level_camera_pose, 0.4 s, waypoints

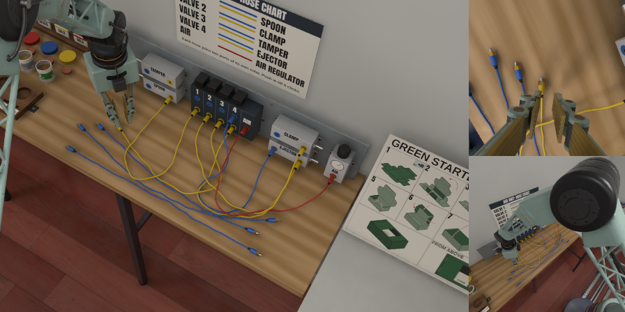R -263 1183 958, 1 100 0, 90 0 44, 22. Base. Camera 2098, 4 82 57, 100 -5 0
R434796489501600500590500544022 B500500500

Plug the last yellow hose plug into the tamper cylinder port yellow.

R432798488500600500584500555022 B500501500
